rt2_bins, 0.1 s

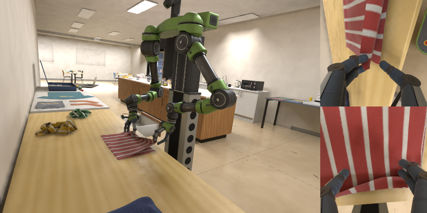R 297 -60 848, 15 -2 -99, 0 -100 2, 103, tips 0 -61 146, 12 60 147, -12 59 146. L 200 153 858, 70 -1 -72, -72 0 -70, 24, tips 0 21 146, 12 -20 147, -12 -20 147. Base. Camera 784 1032 1309, -54 -81 -21, -84 54 7

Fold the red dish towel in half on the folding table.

0 127 126 124 128 132 127 26 128 128 128 128 129 128 128 129 128 128 128 128 128 128 128 207 128 128 128 128 128 128 128 128 128 128 128 128
